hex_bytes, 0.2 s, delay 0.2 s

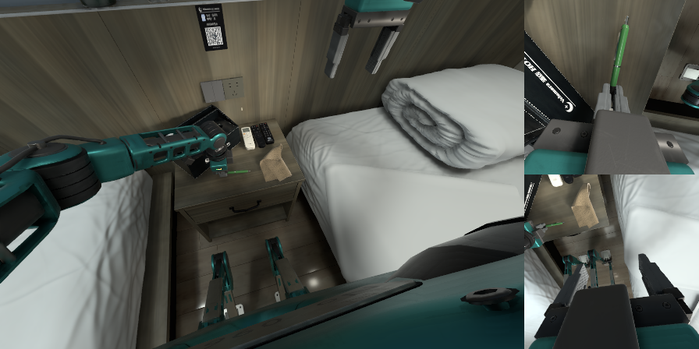R 189 172 396, -1 100 0, 98 1 21, 87. L -148 534 385, -6 99 13, 17 14 -98, 8. Camera 593, 0 82 57, 100 0 0

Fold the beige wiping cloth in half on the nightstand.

7E873CA8A8597F1A3F38273F77B6D195861E980FEB
